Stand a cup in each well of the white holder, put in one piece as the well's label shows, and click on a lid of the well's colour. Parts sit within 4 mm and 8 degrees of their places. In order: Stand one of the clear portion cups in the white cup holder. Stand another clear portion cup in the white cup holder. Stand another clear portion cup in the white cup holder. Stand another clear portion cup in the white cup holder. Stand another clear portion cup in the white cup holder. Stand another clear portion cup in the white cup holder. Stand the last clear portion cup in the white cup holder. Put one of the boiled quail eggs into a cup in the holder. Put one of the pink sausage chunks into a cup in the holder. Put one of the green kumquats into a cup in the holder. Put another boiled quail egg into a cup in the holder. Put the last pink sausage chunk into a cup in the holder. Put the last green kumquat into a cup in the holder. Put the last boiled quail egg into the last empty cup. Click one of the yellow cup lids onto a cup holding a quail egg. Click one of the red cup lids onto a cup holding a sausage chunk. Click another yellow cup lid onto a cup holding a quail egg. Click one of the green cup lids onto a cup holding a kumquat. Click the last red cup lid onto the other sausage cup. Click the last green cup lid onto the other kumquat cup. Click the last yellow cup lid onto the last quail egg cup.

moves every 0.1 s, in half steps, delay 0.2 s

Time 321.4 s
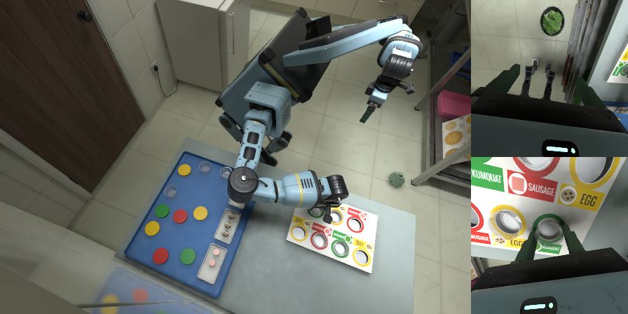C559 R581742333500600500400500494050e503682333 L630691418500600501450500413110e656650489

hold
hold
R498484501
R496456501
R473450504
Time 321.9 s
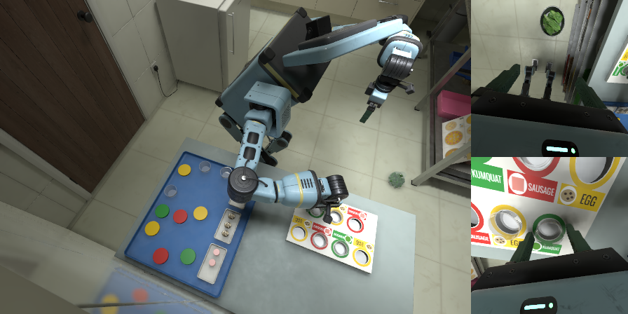C559 R581742333500600500400500494063e503682333 L630691419500600501450500413110e656650489

R431468509
R402486512
R393494514
R393498514
R393500514
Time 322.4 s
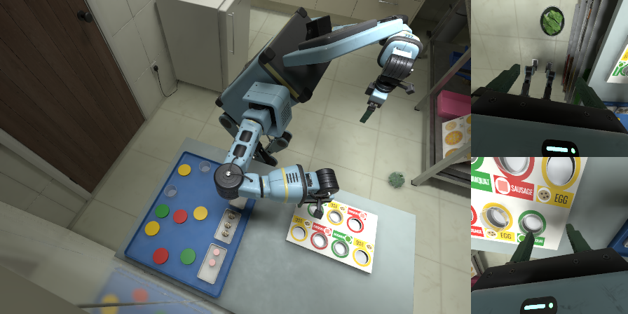C559 R567733334500600499400500494063e490683337 L630691418500600501450500413110e656650489

R393500514
R393500514e413534583
R393500514
R392500515501500502500e425516598
R393500514e430502605
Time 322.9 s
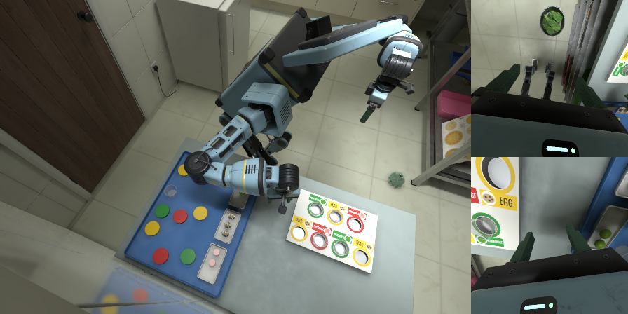C559 R538733338501600500400501494063e464694356 L630691418500600501450500413110e656650489

R393500514
R393500514e453498607
R395498513e458484608
R393498514e469484605
R393500514e479498599
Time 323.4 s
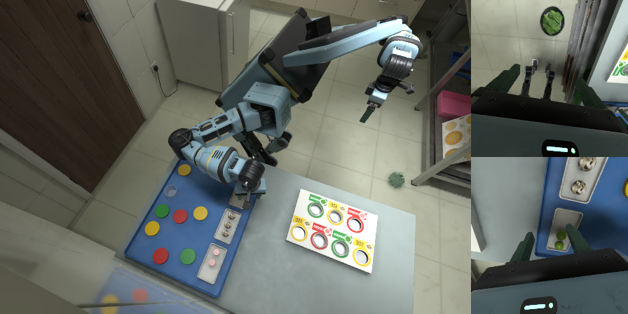C559 R508733341501600500400501493063e446696385 L630691418500600501450500413110e656650489

R393500514e489506588
R394500511
R395500513
R393500514
R393500514
